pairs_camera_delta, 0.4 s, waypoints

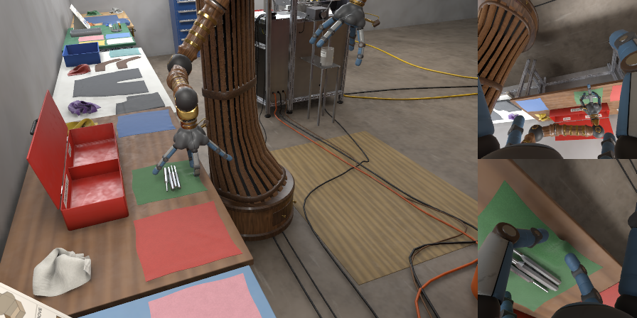R -172 36 1365, 3 86 51, 31 48 -82, 45, tips 0 -33 179, 143 0 160, 0 32 179, -146 0 158. L 385 -435 1419, -31 82 47, 70 54 -47, 195, tips 0 110 179, 146 0 157, 0 -110 179, -146 0 157. Base. Camera 1599, -3 -86 -51

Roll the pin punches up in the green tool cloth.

R: position x=+0 y=+5 z=+3 grip=+1 thumb thumb_x=+0 thumb_y=+0 thumb_z=+0 index index_x=+4 index_y=+0 index_z=-4 middle middle_x=+0 middle_y=+0 middle_z=+0 ring ring_x=+0 ring_y=+0 ring_z=+0 | L: position x=+0 y=+0 z=+0 thumb thumb_x=+0 thumb_y=+0 thumb_z=+0 index index_x=+0 index_y=+0 index_z=+1 ring ring_x=+0 ring_y=+0 ring_z=+1 | base forward=+0 left=+0 turn_left=+0.0
